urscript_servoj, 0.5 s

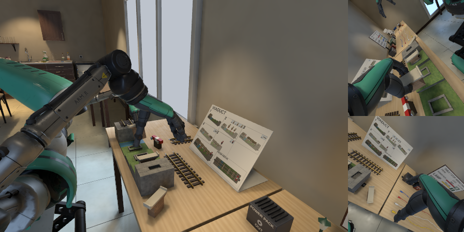R joints 33 118 31 115 117 -86 37, 401 -282 356, 0 0 -100, 100 0 0, 96, tips 15 -12 123, 21 106 124, 4 106 125, -13 107 122, -28 104 102. L joints 105 76 -69 105 131 -78 -56, 478 229 183, 10 -17 -98, -4 98 -18, 27, tips 15 -24 124, 24 -66 126, 6 -66 125, -10 -42 56, -22 -42 50. Torso joints 134. Base. Camera 235 -720 594, 41 84 -35, 90 -43 2
servoj([0.5760, 2.0604, 0.5451, 2.0081, 2.0491, -1.5076, 0.6389]) # right
rq_move(0) # right
set_thumb([0.015, -0.012, 0.123]) # right
set_index([0.021, 0.106, 0.124]) # right
set_middle([0.004, 0.106, 0.125]) # right
set_ring([-0.013, 0.107, 0.122]) # right
set_little([-0.028, 0.104, 0.102]) # right
servoj([1.8341, 1.3245, -1.2044, 1.8411, 2.2922, -1.3553, -0.9805]) # left
rq_move(183) # left
set_thumb([0.015, -0.024, 0.124]) # left
set_index([0.024, -0.066, 0.126]) # left
set_middle([0.006, -0.066, 0.125]) # left
set_ring([-0.010, -0.042, 0.056]) # left
set_little([-0.022, -0.042, 0.050]) # left
set_torso([0.134])
set_base([0.000, 0.000, 0.0000])

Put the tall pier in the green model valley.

servoj([0.5770, 2.0595, 0.5445, 2.0086, 2.0480, -1.5084, 0.6384]) # right
servoj([1.6816, 1.4735, -1.2277, 1.7962, 2.3675, -1.3773, -1.2947]) # left
rq_move(222) # left
set_thumb([0.016, -0.041, 0.120]) # left
set_index([0.023, -0.058, 0.123]) # left
set_middle([0.006, -0.058, 0.122]) # left
set_ring([-0.011, -0.042, 0.057]) # left
set_little([-0.021, -0.041, 0.051]) # left
set_base([0.000, 0.000, 0.0001])
